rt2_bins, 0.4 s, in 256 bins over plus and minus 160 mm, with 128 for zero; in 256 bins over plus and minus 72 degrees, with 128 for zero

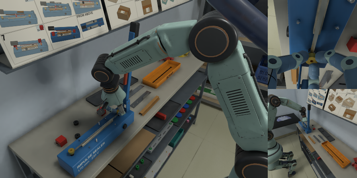R 475 2 931, 5 -29 -95, 93 -34 16, 12, tips 0 -15 146, 12 7 145, -10 9 144. Base. Camera 50 498 1489, 47 -68 -57, -82 -58 1

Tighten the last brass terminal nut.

0 129 128 128 128 129 55 255 128 128 128 128 128 128 126 128 129 128 128 128
